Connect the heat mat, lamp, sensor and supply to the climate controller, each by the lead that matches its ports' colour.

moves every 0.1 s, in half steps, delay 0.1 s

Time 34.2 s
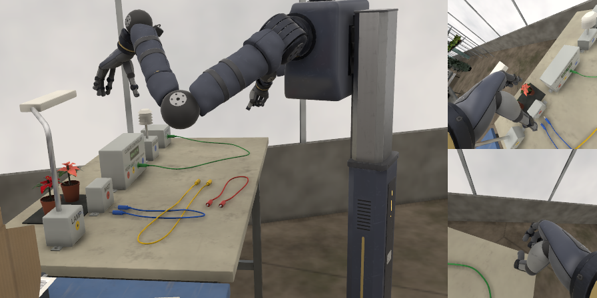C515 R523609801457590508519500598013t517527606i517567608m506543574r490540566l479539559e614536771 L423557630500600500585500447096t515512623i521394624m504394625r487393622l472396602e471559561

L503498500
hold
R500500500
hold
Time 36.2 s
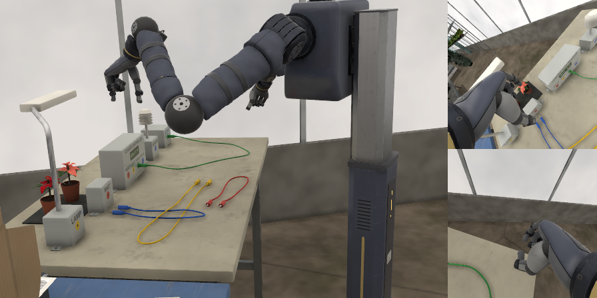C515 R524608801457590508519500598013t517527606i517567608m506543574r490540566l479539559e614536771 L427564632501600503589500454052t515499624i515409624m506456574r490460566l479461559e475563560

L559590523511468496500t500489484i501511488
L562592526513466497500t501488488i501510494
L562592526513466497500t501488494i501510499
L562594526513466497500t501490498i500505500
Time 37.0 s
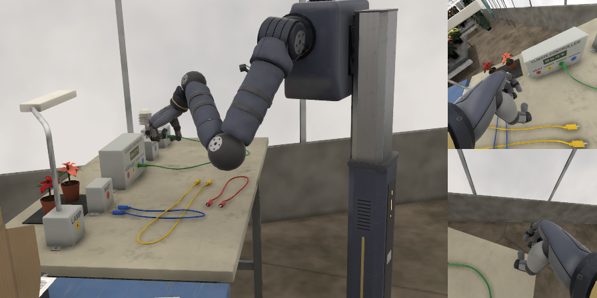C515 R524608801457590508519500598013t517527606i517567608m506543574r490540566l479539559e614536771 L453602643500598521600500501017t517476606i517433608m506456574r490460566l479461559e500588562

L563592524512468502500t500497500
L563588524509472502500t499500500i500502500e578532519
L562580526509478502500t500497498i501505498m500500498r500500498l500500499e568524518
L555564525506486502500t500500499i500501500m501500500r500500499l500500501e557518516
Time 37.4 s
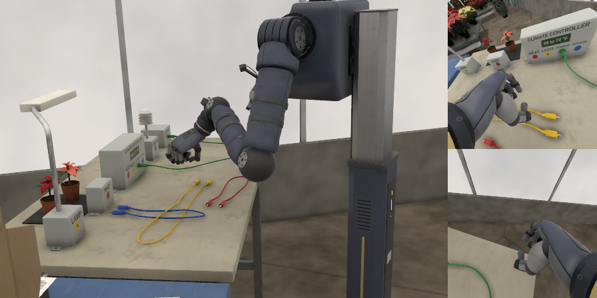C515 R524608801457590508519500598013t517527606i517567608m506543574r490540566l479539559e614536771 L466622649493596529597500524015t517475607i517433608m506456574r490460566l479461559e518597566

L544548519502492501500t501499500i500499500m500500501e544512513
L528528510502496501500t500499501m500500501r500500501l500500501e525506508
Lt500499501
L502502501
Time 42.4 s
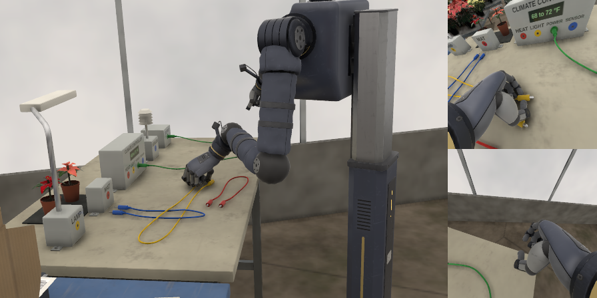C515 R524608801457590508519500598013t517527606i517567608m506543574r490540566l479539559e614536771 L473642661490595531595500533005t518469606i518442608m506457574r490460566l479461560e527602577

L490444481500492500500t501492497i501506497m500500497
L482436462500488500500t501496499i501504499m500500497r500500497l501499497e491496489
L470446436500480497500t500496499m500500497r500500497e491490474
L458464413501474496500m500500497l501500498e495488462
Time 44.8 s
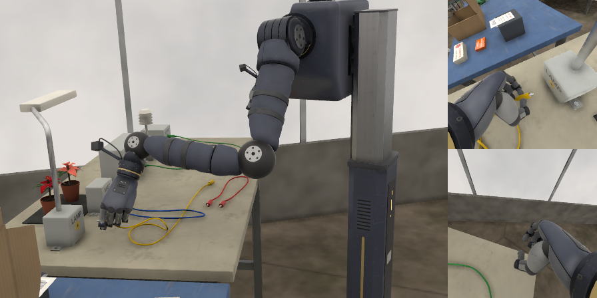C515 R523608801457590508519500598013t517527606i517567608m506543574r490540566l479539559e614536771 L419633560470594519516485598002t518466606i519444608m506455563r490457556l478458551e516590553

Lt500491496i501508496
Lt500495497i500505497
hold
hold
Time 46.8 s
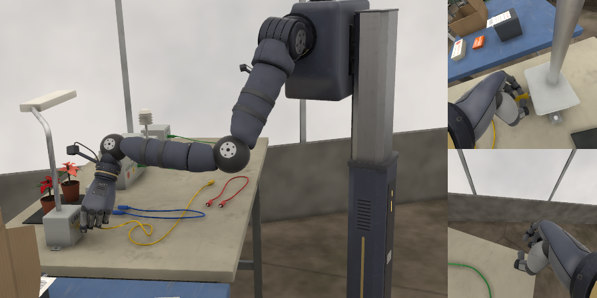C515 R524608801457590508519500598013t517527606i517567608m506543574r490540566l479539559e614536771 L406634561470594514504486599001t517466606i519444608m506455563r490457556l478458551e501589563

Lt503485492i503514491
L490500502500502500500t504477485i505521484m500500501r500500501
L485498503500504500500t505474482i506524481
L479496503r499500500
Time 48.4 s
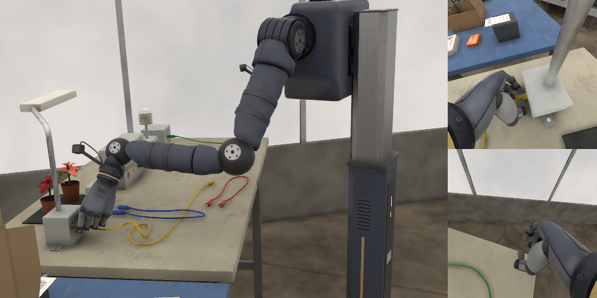C515 R524608801457590508519500598013t517527606i517567608m506543574r490540566l479539559e614536771 L403634562457589515505486599000t513463605i519443608m506455562r489457556l478459551e504590562

Lt506483490i504519488m500499498r500499498
Lt504489494i502513493m500499499
Lt501496498i501504498m500501500r500501500l500501500
R503498500 L500500500t499500500i499499500m500501501r500501501l500501501
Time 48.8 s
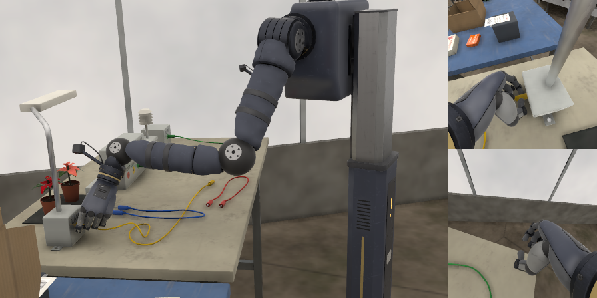C515 R523608801457590508519500598013t517527606i517567608m506543574r490540566l479539559e614536771 L403634562458589515505486599000t514464606i521443609m506454561r490456555l478458550e504590562

Lt499502499i498498499
Lt499503500i499497499
L500502500t500505501i499496499m500500501r500500501l501500501
Lt502509501i498491499m500501506r500501504l501502503
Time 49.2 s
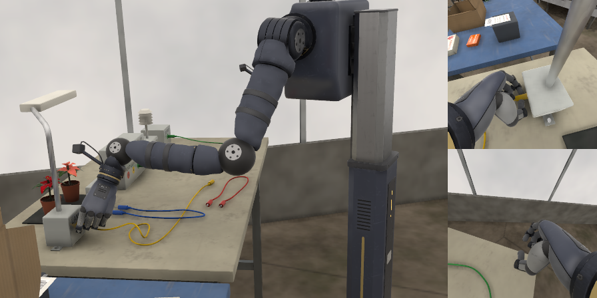C515 R523608801457590508519500598013t517527606i517567608m506543574r490540566l479539559e614536771 L403634562457589515505486599004t513467605i519440608m506455562r490458556l477459551e504590562

Lt503506501i498493500m500501509l502503504
Lt503503500i499496500m500501509r500502506l501501505
Lt502499500m500500506l500500503
Lr500501505l500500502
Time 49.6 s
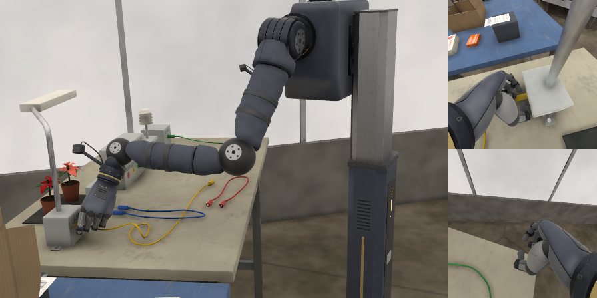C515 R524608801457590508519500598013t517527606i517567608m506543574r490540566l479539559e614536771 L403634562457589515505486599014t516474606i517433608m506457572r490459562l479461556e504590562

Lm500500502r500500502l500500502
Lt501500500r500500502
Ll501500502
L507498498r500500501
L522488495
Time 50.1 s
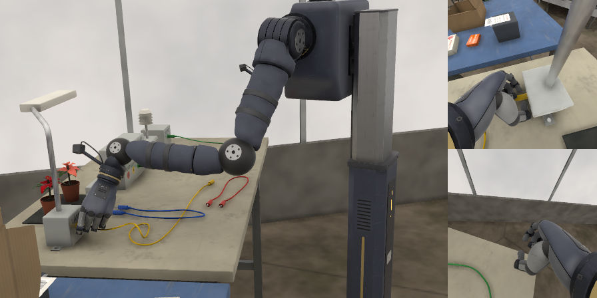C515 R524608801457590508519500598013t517527606i517567608m506543574r490540566l479539559e614536771 L403634562457589515505486599013t517473606i517433608m506457574r490460565l479461559e504590562

L541474495500502500500l500500501
L559456495500510500500
L573448503498520499500
L577458533496536499500e570490447
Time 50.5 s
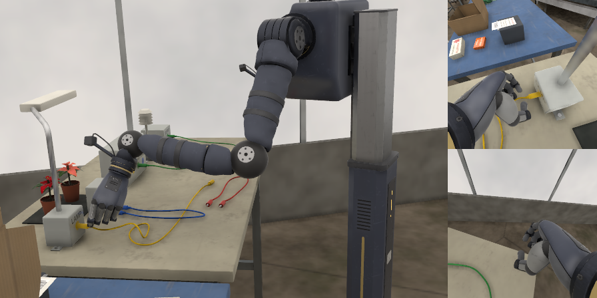C515 R523608801457590508519500598013t517527606i517567608m506543574r490540566l479539559e614536771 L413627561458589517510486599013t517473606i517433608m506457574r490460566l478461560e512591557

L575474563494550498500e568486450
L570488582494556498500e560484459
L565496588496558499500e549482466
L562500591496558499500e540480468
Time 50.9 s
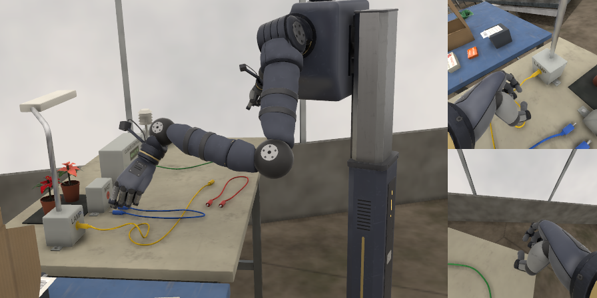C515 R524608801457590508519500598013t517527606i517567608m506543574r490540566l479539559e614536771 L429622575467591527544490589013t517473606i517433608m506457574r490460566l478461560e526588547

L562502591496558499500e528478469
L562502591496558499500e519476471
L561502593496558499500e511478475
L561500593496558502500e501478477
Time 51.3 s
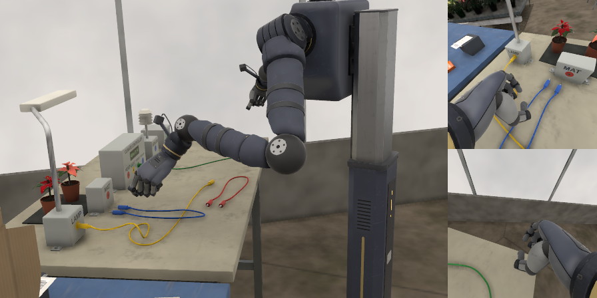C515 R524608801457590508519500598013t517527606i517567608m506543574r490540566l479539559e614536771 L443623595481592534577493563013t517473606i517433608m506457574r490460566l478461560e532584541

L561502593496558502500e493480481
L561502593496558502500e484484484
L561500593497558503500e475488489
L561500593497558503500e467492496
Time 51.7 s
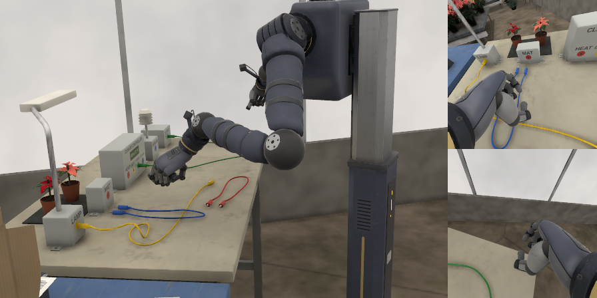C515 R524608801457590508519500598013t517527606i517567608m506543574r490540566l479539559e614536771 L457623615495593536597496526013t517473606i517433608m506457574r490460566l478461560e531580537

R500500500 L561502593497558503500e462498505
L560506594497556503500e462506515
L559512591497552503500e464516525
L556522586499544504500e475526534
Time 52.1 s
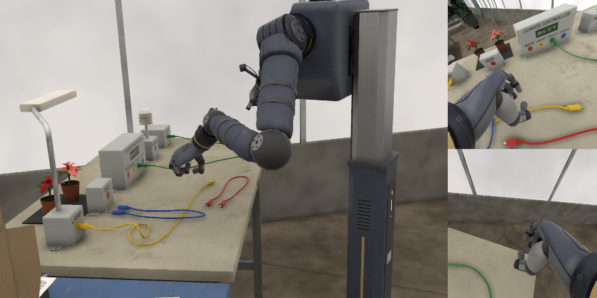C515 R524608801457590508519500598013t517527606i517567608m506543574r490540566l479539559e614536771 L470624634507594533599498484013t517473606i517433608m506457574r490460566l478461560e524580539

L549534575500536503500
L536538556499524502500
L523532538500514500500
L513520519
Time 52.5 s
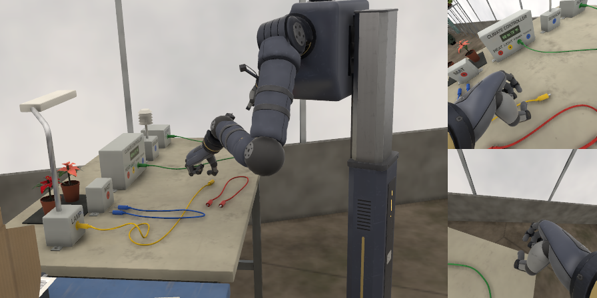C515 R524608801457590508519500598013t517527606i517567608m506543574r490540566l479539559e614536771 L480631648512595529593500462013t517473606i517433608m506457574r490460566l478461560e520586546

L503506505
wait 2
L500500500
hold
L505510512500502500500
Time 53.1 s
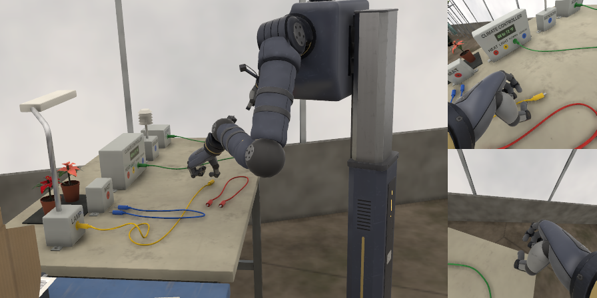C515 R524608801457590508519500598013t517527606i517567608m506543574r490540566l479539559e614536771 L481632650513595530592500461013t517473606i517433608m506457574r490460566l478461560e521588548

L513524532500504500500
L515534538500504500500
L511538533500504500500
L506534518
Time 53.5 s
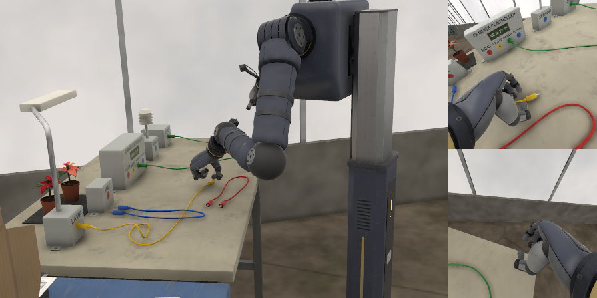C515 R524608801457590508519500598013t517527606i517567608m506543574r490540566l479539559e614536771 L483637655514595530591500459013t517473606i517433608m506457574r490460566l478461560e522591553

L502526507
L500516500
L501508498
hold
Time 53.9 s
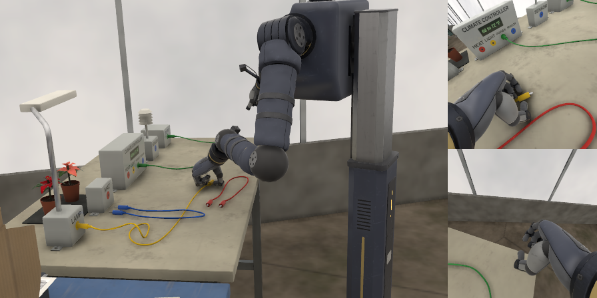C515 R524608801457590508519500598013t517527606i517567608m506543574r490540566l479539559e614536771 L484643658514594530591500458013t517473606i517433608m506457574r490460566l478461560e524593556

hold
Lt500495500i501505500
hold
Li501505500
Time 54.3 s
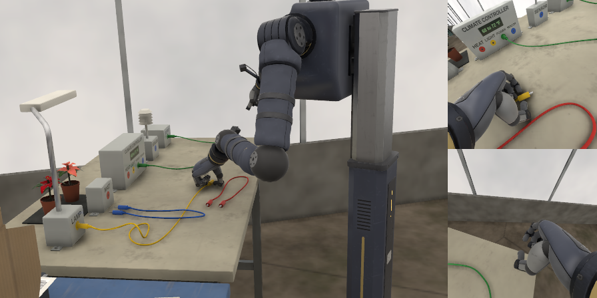C515 R524608801457590508519500598013t517527606i517567608m506543574r490540566l479539559e614536771 L484643658514594530591500458010t518471606i518435608m506457574r490460566l478461560e524593555

Li500505500
Li500505500
Lt500499500i500505500
L498500499t500497500i501505500
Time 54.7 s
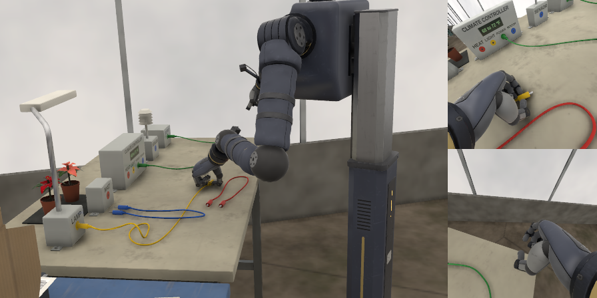C515 R524608801457590508519500598013t517527606i517567608m506543574r490540566l479539559e614536771 L484643658514594530591500458004t518468606i518441608m507457574r490460566l478461560e524593555

L498496499t499500500i500501500
L500482500t500496498i501504498m500500499r500500499l501500499
L496464502500498500500t501492496i501507495m500500497r500500497l501500497
L484444507500490500500t501494497i501505496
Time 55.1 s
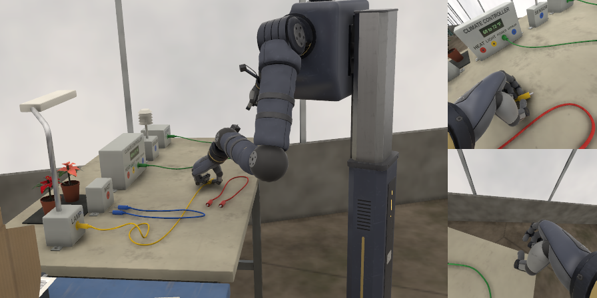C515 R523608801457590508519500598013t517527606i517567608m506543574r490540566l479539559e614536771 L484640658514595529591500458002t517467606i519443608m507457574r490460565l479461559e523593555

L470436511500480500500t501495498i501505498m500500497r500500497l501500497e490512528
L460446514500462497500m500500497r500500497l501500497e503526552
L456464515499448494500m500500497e521538578
L459480518499440494500t501495498i501506497m500500497r500500497l500500498e530540592
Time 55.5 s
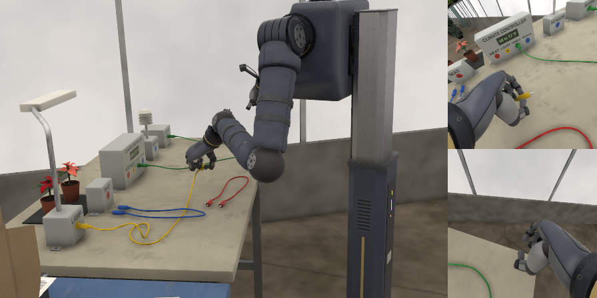C515 R523608801457590508519500598013t517527606i517567608m506543574r490540566l479539559e614536771 L477629660509594532597498477001t518466606i519443608m507457570r490460561l479461555e523596561

L462492518498438496500t500493497i501507496m500500497r500499497l500500498
L463498516498438496500t501492496i502508495m500500497l500500498e520526595
L464500515501440496500t501491496i502509495m500500497r500499498l500499498e489514579
L463500516501440496500t502490495i502510495m500500497r500499498e456502565
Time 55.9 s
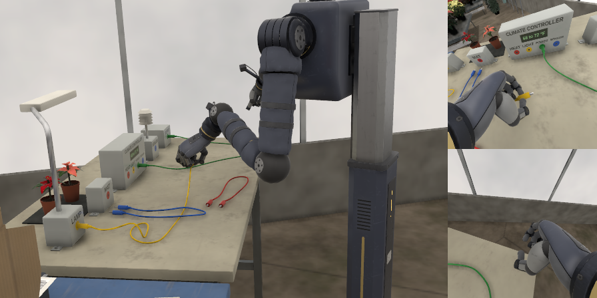C515 R524608801457590508519500598013t517527606i517567608m506543574r490540566l479539559e614536771 L468627664498594533597495522000t518465606i519443607m507457566r490459558l479461553e528603581

L462500515501440496500t502489494i501511494m500499498e445496563
L462498515501440496500t502490495i501510495r500499499l500499499e461496574
L463498516503440497500t502489494i501511493m500499499r499499499e485498587
L465498517503438497500t502490495i500510494m500499499l500499499e494494591
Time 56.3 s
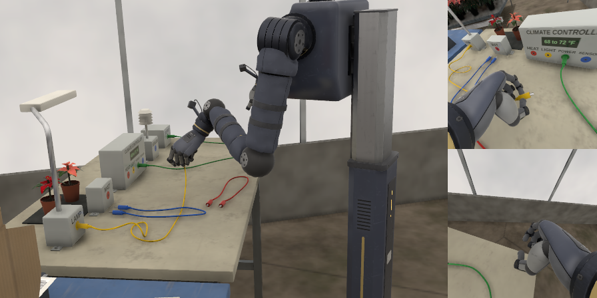C515 R523608801457590508519500598013t517527606i517567608m506543574r490540566l479539559e614536771 L460627667486594531578491562001t518465606i521444608m507456563r490458557l478459551e519603595

L465500517503440497500t501491495i499509495r500499499
L462502518503440497500t501495498i501505498r500499499e476478582
L456506518503442497500i501504498e449470567
L445514519504446498500i501505497e433464556
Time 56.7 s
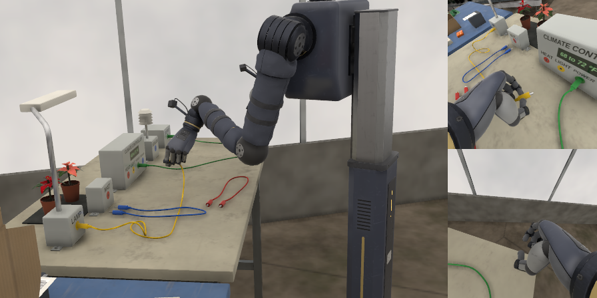C515 R524608801457590508519500598013t517527606i517567608m506543574r490540566l479539559e614536771 L451627670476594524544488589001t518466606i519443608m507455563r490457556l478459551e517600613

L438522518503454500500e432460547
L443526515503470500500t501493497i501507496e441462534
L456524512501486498500t501492496i501508496e455470517
L476514504t501491495i502509495e474484507
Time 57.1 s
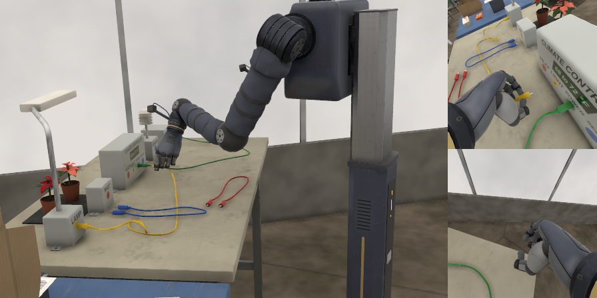C515 R523608801457590508519500598013t517527606i517567608m506543574r490540566l479539559e614536771 L439632674470594518516486598001t518466606i519443608m507455562r490457556l478459551e503592624

L492504501t501490495i502510494
L500500500502500501500t502491496i502509495
Lt501495498i501505497
Lt501496498i501505498
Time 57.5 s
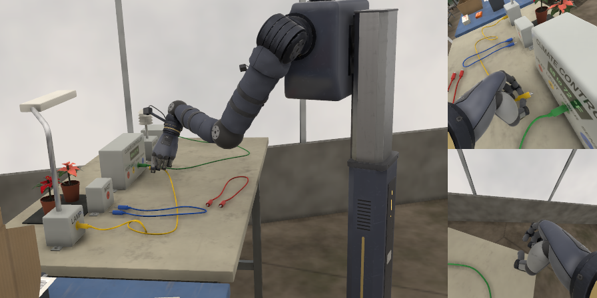C515 R524608801457590508519500598013t517527606i517567608m506543574r490540566l479539559e614536771 L437633674470594518515486598001t518465606i519444608m507455562r490457556l478459551e500590624

L497502500
L484506500500494497500e480486509
L469506503499486494500e463470519
L462504505t501495498i501506497e465468523
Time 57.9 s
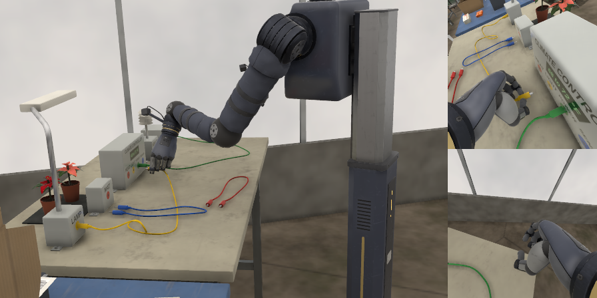C515 R524608801457590508519500598013t517527606i517567608m506543574r490540566l479539559e614536771 L435633674470594517512486598002t518466606i519443608m507455562r490457556l478459551e498589625

L466504506
L472502503
L476498504500500500500i501505497
L481498505
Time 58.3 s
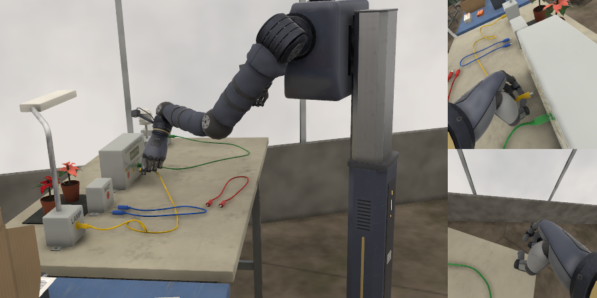C515 R524608801457590508519500598013t517527606i517567608m506543574r490540566l479539559e614536771 L428634675471594516509486599002t518466606i519443608m507455562r490457556l478459551e493584629

L482500503e483484504
L486500501e482486500
L487498500e484488500
L492498501i501506497e492494501
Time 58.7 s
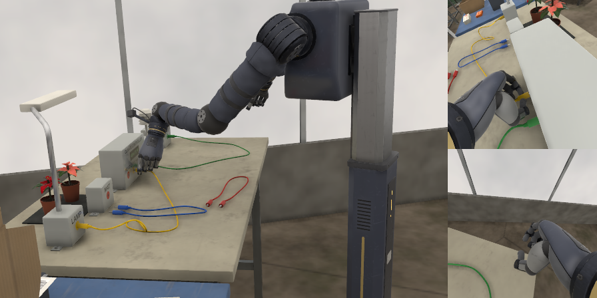C515 R524608801457590508519500598013t517527606i517567608m506543574r490540566l479539559e614536771 L425634676471595516509486599002t518466606i519443608m507455562r490457556l478459551e490580630

Lt501493497i501507496
Lt502492496i502508495
Lt502491496i502509495
L493500499t503487494i503513493m500500501r500500501
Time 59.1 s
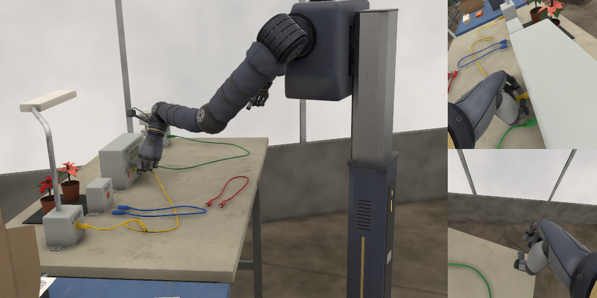C515 R524608801457590508519500598013t517527606i517567608m506543574r490540566l479539559e614536771 L424634676471594516509486599001t517465606i519443607m507455562r490457556l478459551e489580630

L489498501500504500500t504480488i504520487l500500501
L483498502500506500500t505475483i506523482
L479498500
L475498502t505475483i506524481r500500499
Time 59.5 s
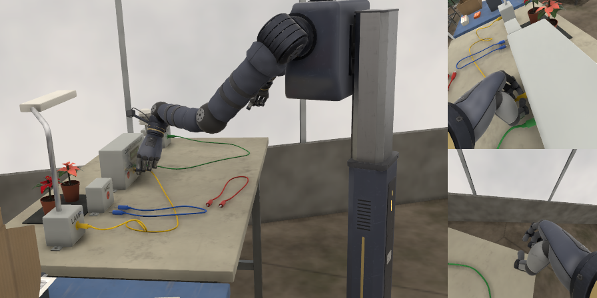C515 R524608801457590508519500598013t517527606i517567608m506543574r490540566l479539559e614536771 L424634676472595516511486598000t517464605i519444607m507455563r490457557l478459551e488579630

L466496503m500500499l501500499
L459496505t505475483
L468498504
hold
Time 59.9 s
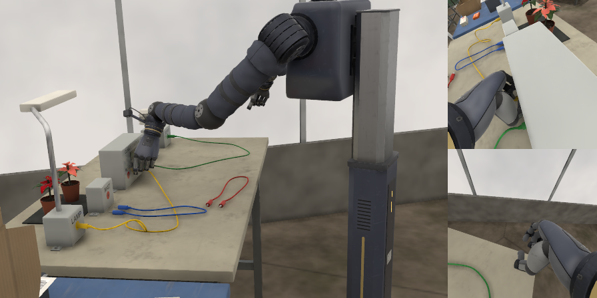C515 R525608801457590508519500598013t517527606i517567608m506543574r490540566l479539559e614536771 L421634676472595516511487599000t513463604i518443608m507455563r490457556l478459551e487577632

L483500502501500508500
L492500501503500515500
L498502499503500518500
L503502500503498518500
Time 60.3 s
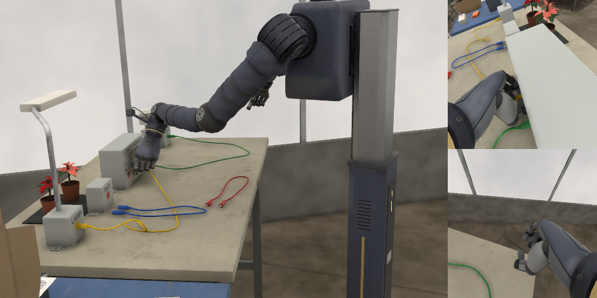C515 R524608801457590508519500598013t517527606i517567608m506543574r490540566l479539559e614536771 L421634676465592517511486598000t514463605i518443608m507455562r490457556l478459551e488579631

L503502500501498514500
L500500500501500506500
Lt506479486i505522484r500499499l500499500
Lt505483490i504519488m500499498l500499499
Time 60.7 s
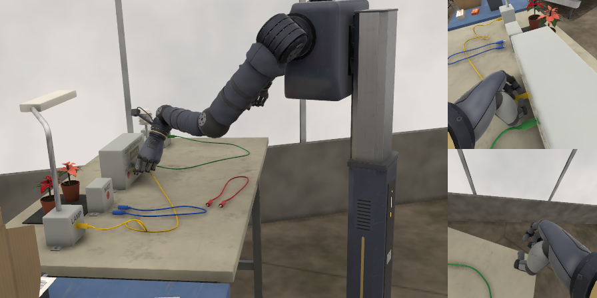C515 R523608801457590508519500598013t517527606i517567608m506543574r490540566l479539559e614536771 L421634676459589518511486598000t514463605i518443608m507455562r490457556l478459551e490582628

Lt504488494i503513493m500499499
L500500500t501496498i501505498m500500499
Lt500501500i500499500m500501501r500501501l500501501
Lt500502500i500498500
L503502500t500503500i500497499
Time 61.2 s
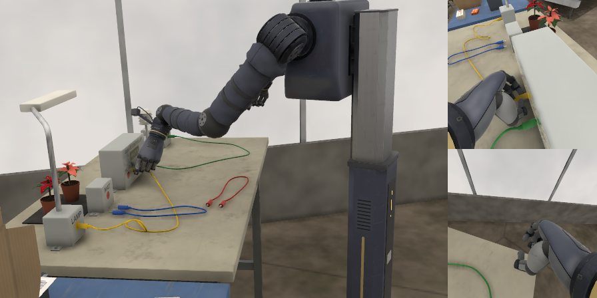C515 R524608801457590508519500598013t517527606i517567608m506543574r490540566l479539559e614536771 L421634676458589518511486598001t514465605i518442609m507455561r490457555l478458550e490582628

Lt500504500i500497499
L507500498t501508501i499492499m500501505r500501504l501502502
L518490497t502505501i499494500m500502507l501502506
L532478493m500502508r500502507l501501504
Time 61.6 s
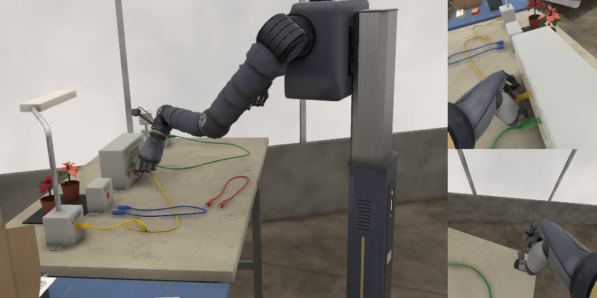C515 R524608801457590508519500598013t517527606i517567608m506543574r490540566l479539559e614536771 L422634676459589518511486598008t514469605i518437608m507456563r490458557l478459551e491583628

L547462490499502502500t502500500m500500506l500500503
L560450488497504500500m500499505r500501504l500500502
L561446489496508499500t501500500
L556448495494514501500r500500502l500500502e545528493
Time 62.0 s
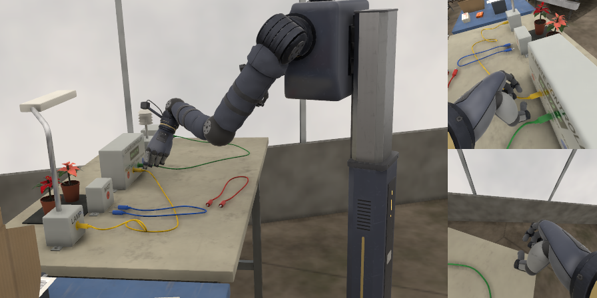C515 R524608801457590508519500598013t517527606i517567608m506543574r490540566l479539559e614536771 L432627674458589518513487598012t517472606i517433608m507457572r490460563l478460556e494588622

L553450492490520502500e582538514
L559448489487526503500l500500502e600540518
L561446486486530504500r500500501e590532508
L551452488488526505500l501500501e565520500
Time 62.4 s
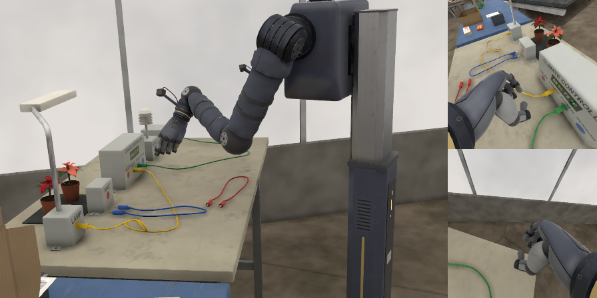C515 R523609801457590508519500598013t517527606i517567608m506543574r490540566l479539559e614536771 L444615673460590519527492596013t517472606i517433608m507456574r490460565l478461558e509595623

L536466491489520504500e541512498
L518484497493512502500e521506500
Lm500500501
hold
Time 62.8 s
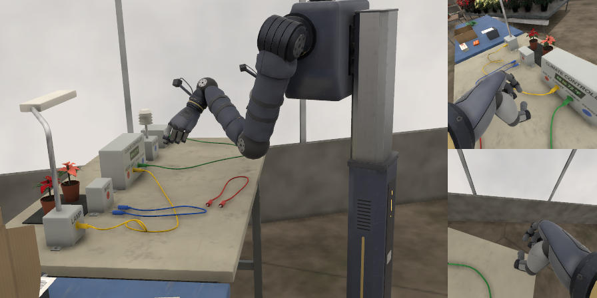C515 R524608801457590508519500598013t517527606i517567608m506543574r490540566l479539559e614536771 L452608671461590518542500591013t517472606i517433608m507456574r490460566l479460559e519598622

L500500500
hold
B500500494
B500500485
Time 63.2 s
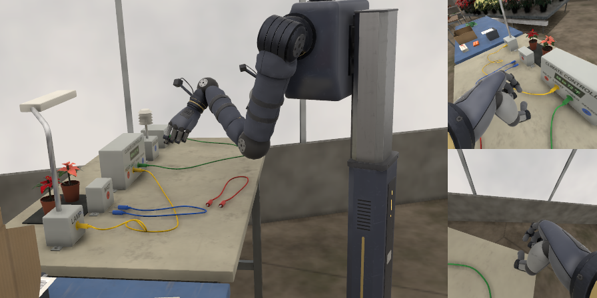C515 R524608801457590508519500598013t517527606i517567608m506543574r490540566l479539559e614536771 L452608671461590518542500591013t517472606i517433608m507456574r490460566l479460559e519598622

B500500474
R504500501 L503498503 B500500464
B500500454
B500500446
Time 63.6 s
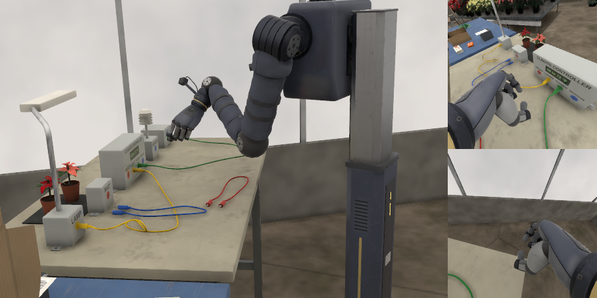C515 R538608805458590512528500596013t517527606i517567608m506543574r490540566l479539559e623536768 L456608682463590521549500587013t517472606i517433608m507456574r490460566l479460559e518598627

R503500500 L500500500 B500500439
L499500502 B500500433
B499500428
B499500423
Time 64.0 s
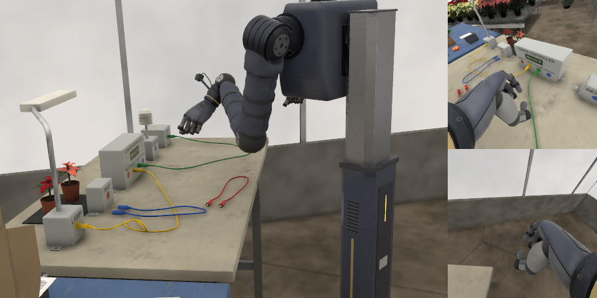C515 R571608811461590520545500589013t517527606i517567608m506543574r490540566l479539559e647536759 L467608705467590528565500576013t517472606i517433608m507456574r490460566l479460559e518598638

L503500500 B499500420
R503498500 B500500418
B499500418
B499500419
